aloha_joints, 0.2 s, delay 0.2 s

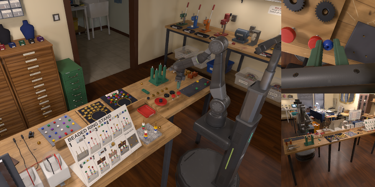R joints -10 21 102 0 57 -13, 447 1 107, 0 -1 -100, 40 -92 1, 20. Torso joints 407. Base. Camera -469 1263 1065, 61 -55 -56, -66 -75 1
[-0.175, 0.360, 1.784, -0.009, 0.998, -0.232, 0.18, 0.407, 0.000, 0.000, 0.000]

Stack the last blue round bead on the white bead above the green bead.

[-0.468, 0.304, 1.746, 0.002, 1.093, 0.054, 0.15, 0.407, 0.000, 0.000, 0.000]
